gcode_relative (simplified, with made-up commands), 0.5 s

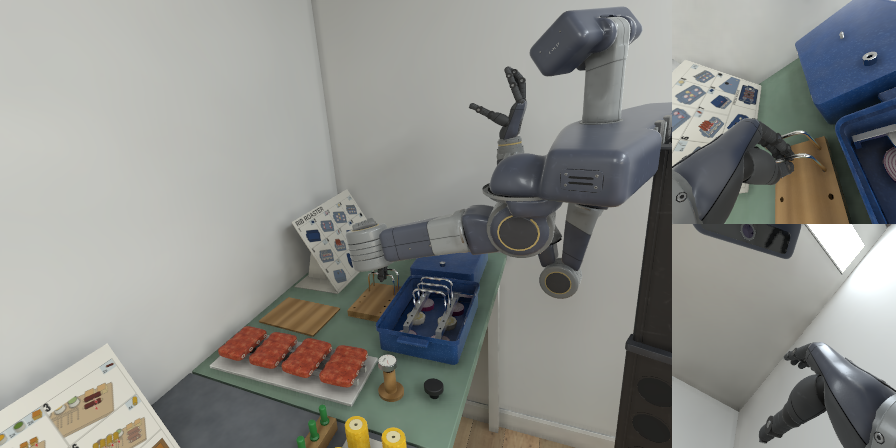R 334 -155 630, 66 13 74, -69 -27 67, 96, tips 15 -12 123, 21 106 124, 4 106 125, -13 107 122, -28 104 102. L 623 28 79, 0 0 -100, -60 80 0, 0, tips 15 -41 125, 24 -54 126, 7 -54 126, -10 -40 66, -21 -39 59. Base. Camera -215 872 694, 73 -60 -33, -66 -74 -13

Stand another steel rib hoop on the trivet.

T2 G91 G1 X-2.1 Y6.2 Z3.4
T2 M100 (thumb) 0.0 -4.7 -1.9
T2 M100 (index) -1.0 1.8 -0.8
T2 M100 (middle) -1.0 3.9 -0.8
T2 M100 (ring) 0.0 0.0 -4.4
T2 M100 (little) 0.8 0.0 -3.0
